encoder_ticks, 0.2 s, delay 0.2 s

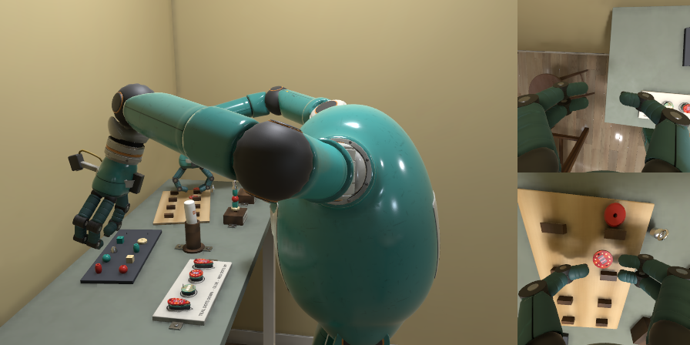R joints 75 77 -77 85 -84 76 1, 486 -412 30, 1 1 -100, -92 -39 -1, 37, tips 0 -28 130, 12 27 131, -12 26 131. L joints 96 105 -72 123 -85 85 -49, 388 399 233, 31 14 -94, 2 -99 -14, 40, tips 0 29 129, 12 -28 131, -12 -28 131. Torso joints 488. Base. Camera -3 1073 577, 17 -94 -30, -99 -17 -1
2899,2927,1177,3020,1088,2911,2056,37,0,-28,130,12,27,131,-12,26,131,3136,3243,1231,3453,1082,3020,1487,40,0,29,129,12,-28,131,-12,-28,131,488,0,0,2048

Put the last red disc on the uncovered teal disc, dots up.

2882,2913,1172,3010,1078,2891,2063,37,0,-28,130,12,26,131,-12,26,131,3136,3243,1231,3453,1082,3020,1487,40,0,29,129,12,-28,131,-12,-28,131,488,0,0,2048
